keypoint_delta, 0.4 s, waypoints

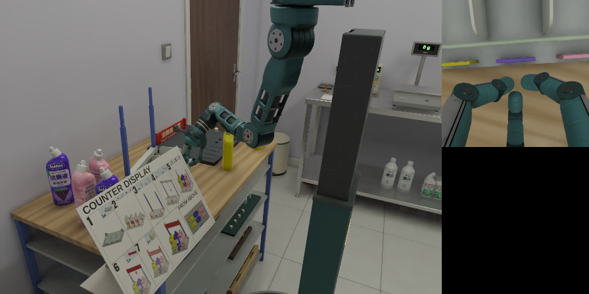R -124 627 1244, -30 95 1, 67 20 71, 11, tips 0 -11 152, 15 8 152, -12 7 152. Base. Camera 718, 1 41 91, 100 -2 0

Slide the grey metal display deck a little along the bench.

R518549491478490520467488515t500500500i496498500m503499500
